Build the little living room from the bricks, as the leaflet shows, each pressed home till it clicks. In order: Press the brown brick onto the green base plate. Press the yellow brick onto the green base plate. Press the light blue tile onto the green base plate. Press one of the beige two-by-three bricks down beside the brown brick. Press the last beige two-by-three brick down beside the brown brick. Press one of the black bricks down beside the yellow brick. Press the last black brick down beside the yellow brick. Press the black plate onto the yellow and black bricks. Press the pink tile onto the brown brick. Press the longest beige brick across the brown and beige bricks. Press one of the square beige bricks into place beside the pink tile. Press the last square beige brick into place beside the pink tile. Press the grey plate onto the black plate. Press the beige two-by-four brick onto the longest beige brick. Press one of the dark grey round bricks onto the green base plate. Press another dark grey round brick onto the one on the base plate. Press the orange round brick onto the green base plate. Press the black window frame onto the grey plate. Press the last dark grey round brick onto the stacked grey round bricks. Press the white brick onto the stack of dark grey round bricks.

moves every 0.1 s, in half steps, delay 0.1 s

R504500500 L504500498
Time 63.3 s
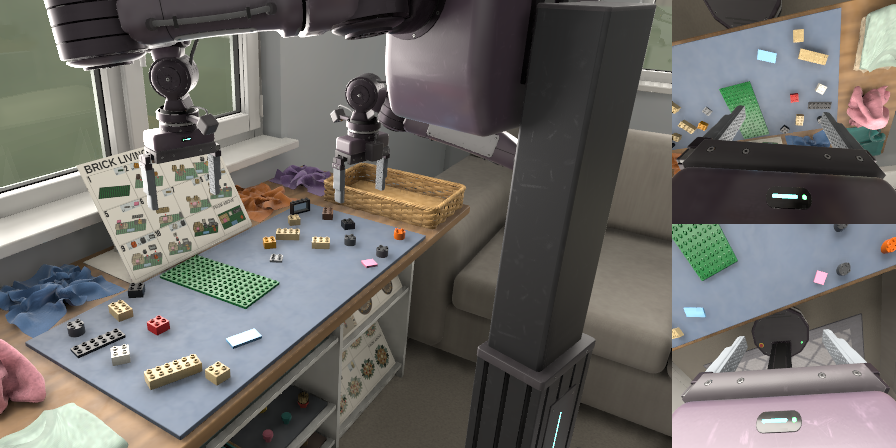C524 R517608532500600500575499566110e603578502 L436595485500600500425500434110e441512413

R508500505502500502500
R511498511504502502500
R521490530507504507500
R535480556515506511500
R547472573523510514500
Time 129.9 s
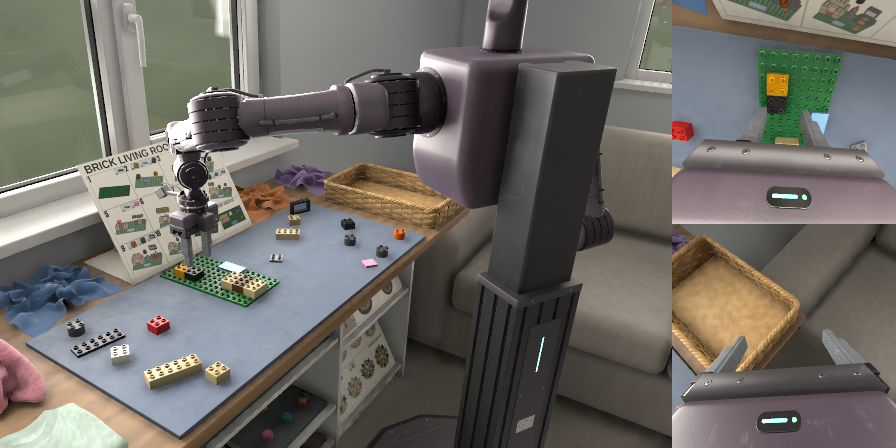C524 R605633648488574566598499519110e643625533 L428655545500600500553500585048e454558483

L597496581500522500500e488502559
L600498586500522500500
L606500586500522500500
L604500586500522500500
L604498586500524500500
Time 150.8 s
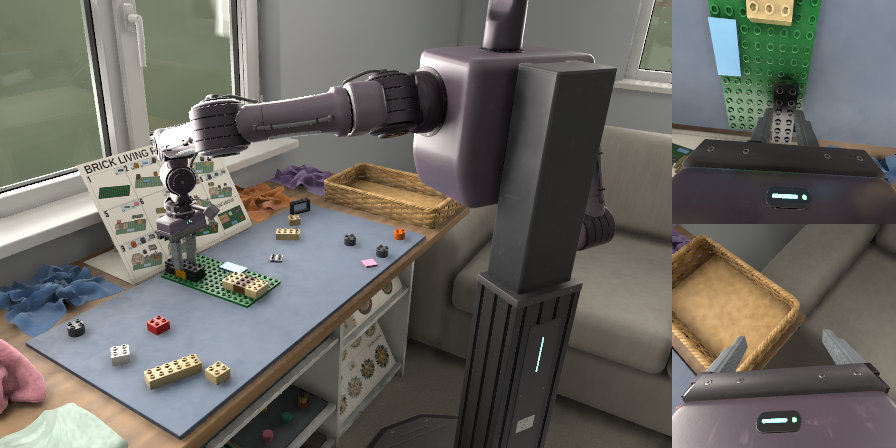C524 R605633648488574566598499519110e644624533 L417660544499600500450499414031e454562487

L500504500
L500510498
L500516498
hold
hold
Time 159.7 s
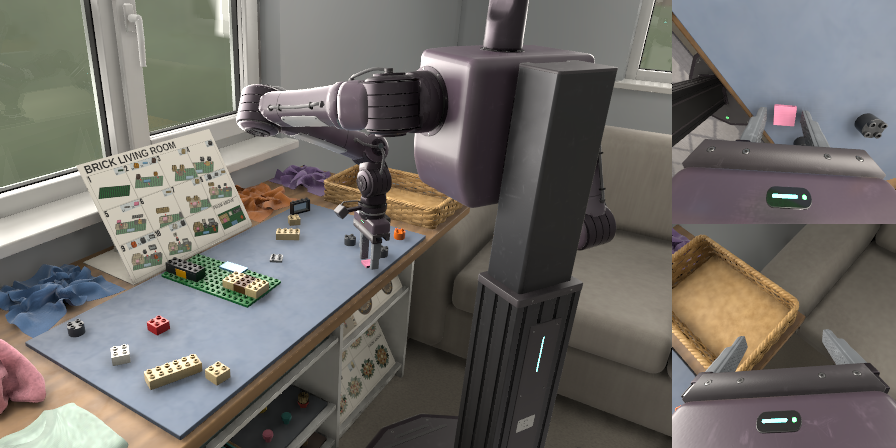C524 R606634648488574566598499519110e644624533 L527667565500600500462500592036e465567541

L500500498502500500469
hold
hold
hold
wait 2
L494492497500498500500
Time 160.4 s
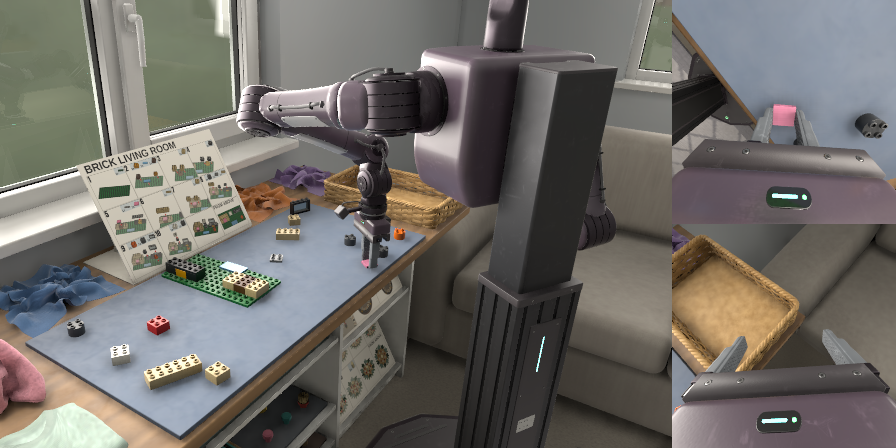C524 R606634648488574566598499519110e644624533 L527667565500600500462500592031e465567541

L484482497500496500500
L460466494500490498500
L432452492500482500500
L405444483500476500500e451450401
L388446475500472500500e459454380
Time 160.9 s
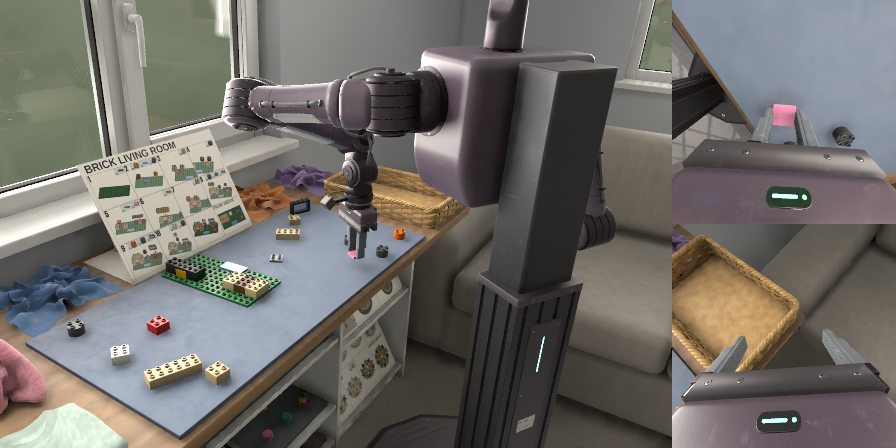C524 R606634648488574566598499519110e644624533 L512657563500600500450500587031e456558526

L383458465500472500500e471470365
L384472457498470500500e482482366
L382486449498470500500
L383496443500470502500
L388504435500470502500
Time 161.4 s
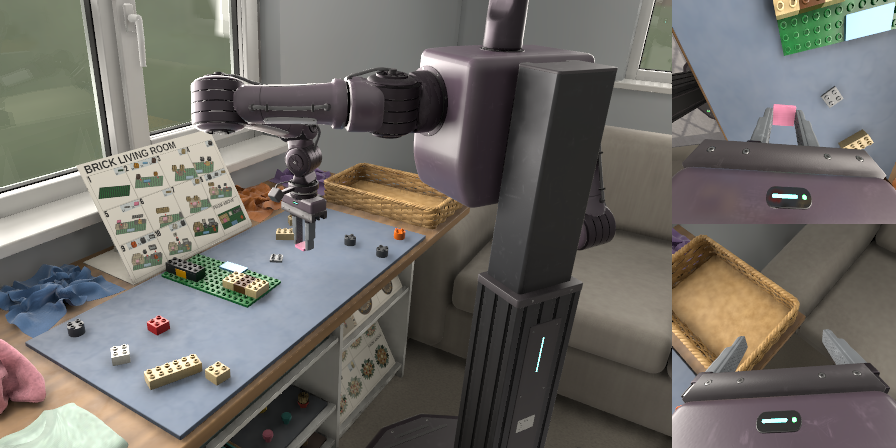C524 R605634648488574566598499519110e644624533 L480651551501600500428501569031e453554488

L394508430500472502500
L408518429500474500500
L426526435500476500500
L450526451500484502500
L471520469500490502500
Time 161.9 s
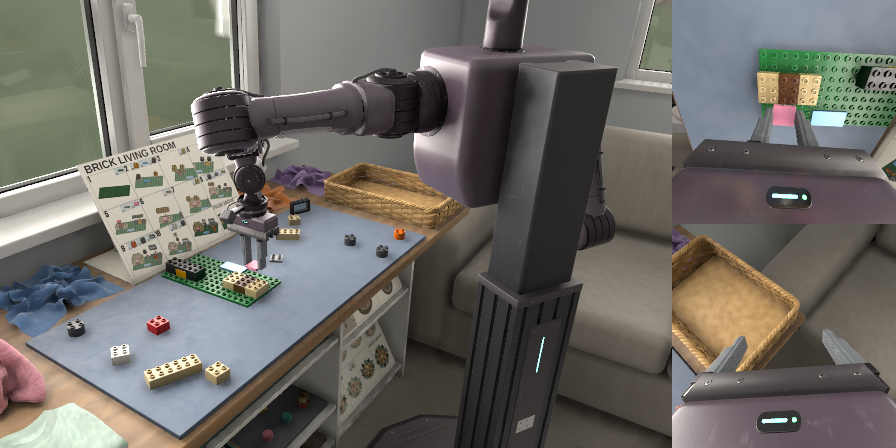C524 R605633648488574566598499519110e644624533 L457656533501600500414501551031e460555467

L487510487
L498504496
hold
hold
hold
hold
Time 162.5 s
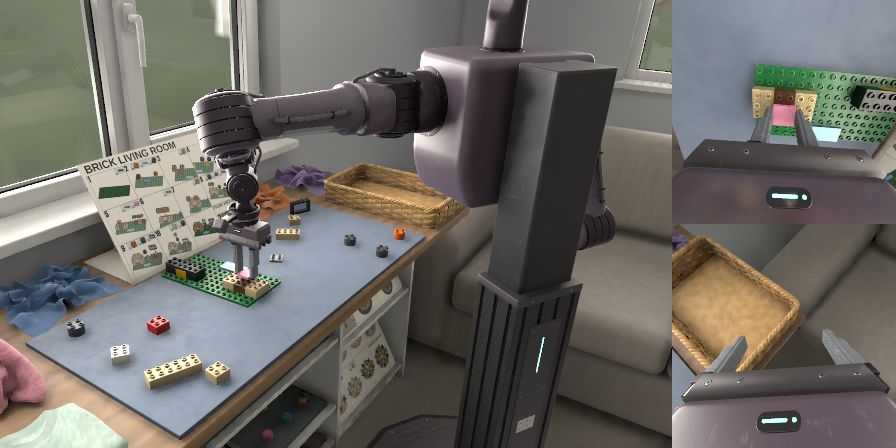C524 R605633648488574566598499519110e644624533 L455658532500600500413500550031e461555466

hold
L504498500
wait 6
L502502498
L502506498500500502500
L502508498
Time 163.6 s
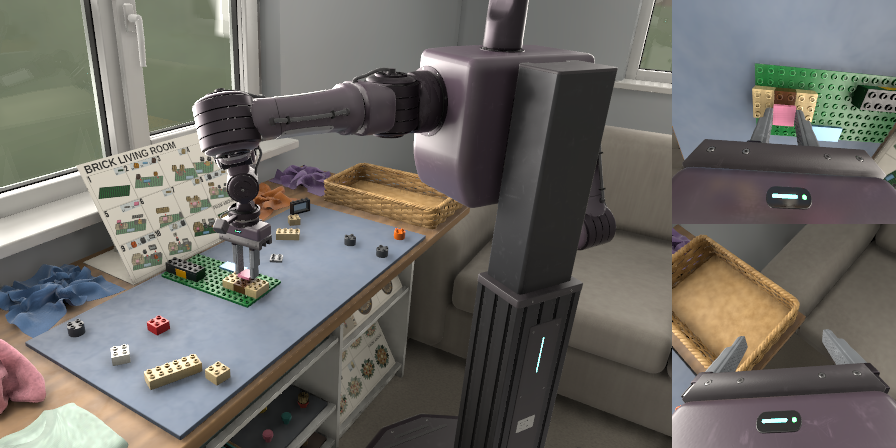C524 R605633648488574566598499519110e644624533 L455659532500600500413500550031e460555467

L502506498
hold
L500500496
L504500496
L508500499
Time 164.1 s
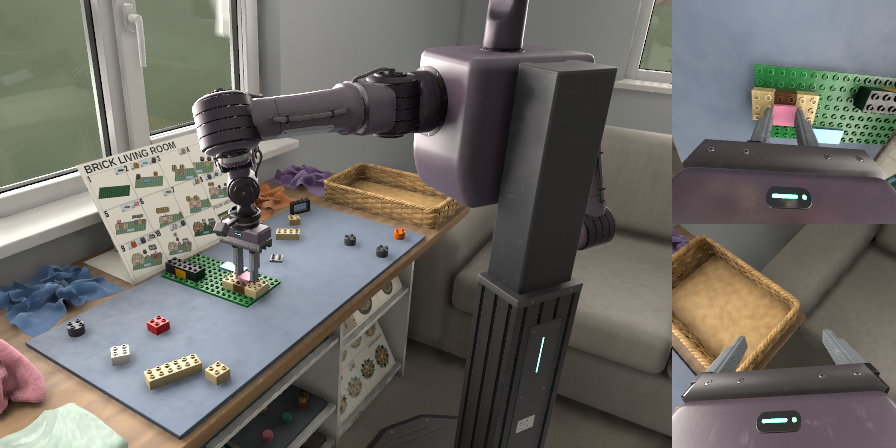C524 R605633648488574566598499519110e644624533 L455660531500600500413500550031e460555467

L506498503
L502498504
L498498504
L496500502500500500500
L498500498
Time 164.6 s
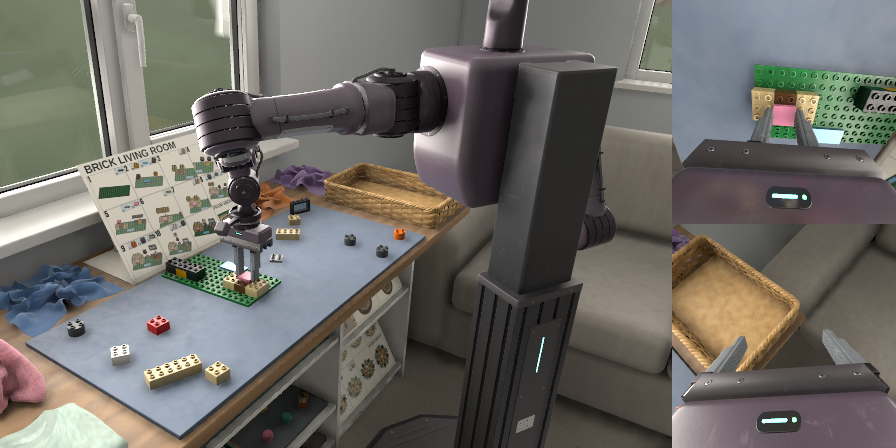C524 R605634648488574566598499519110e644624533 L455660532500600500413500549031e460555467

L504504496
L504510496
L504514496
hold
hold
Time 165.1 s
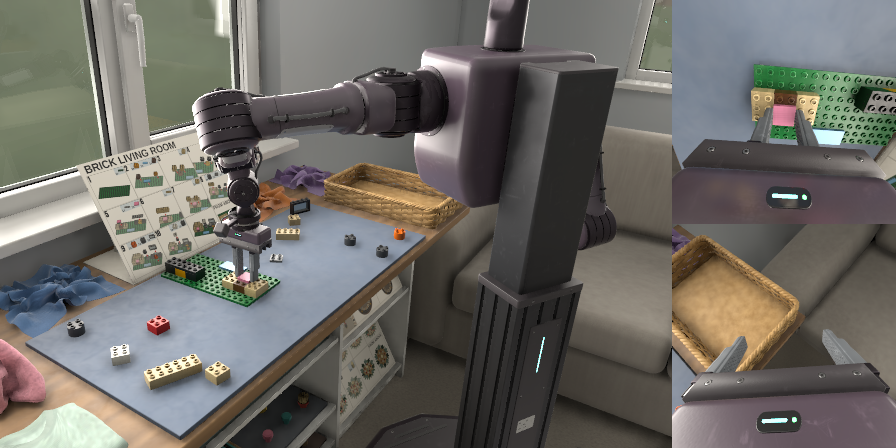C524 R606634648488574566598499519110e644624533 L455661532500600500413500549031e460555468

hold
L504504498500500500515
L502498498500500500508
hold
hold
L504498500
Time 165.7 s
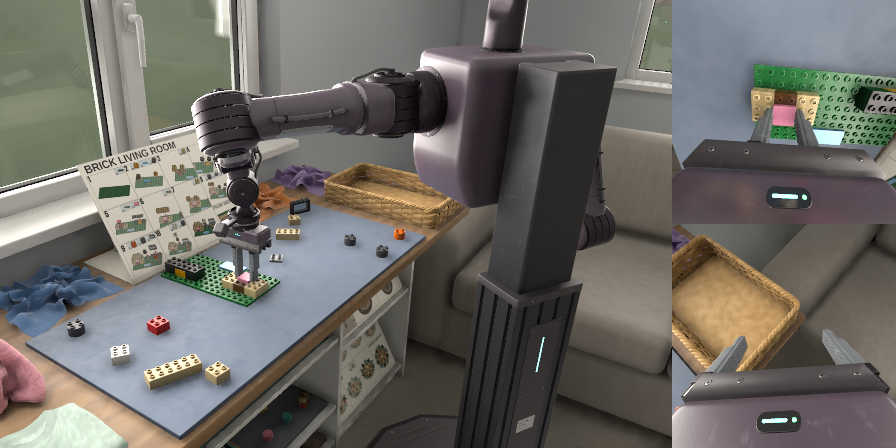C524 R605633648488574566598499519110e644624533 L455661532500600500413500549043e460555467

L504496500
L502492500
L502486500
L502486500
L502490498
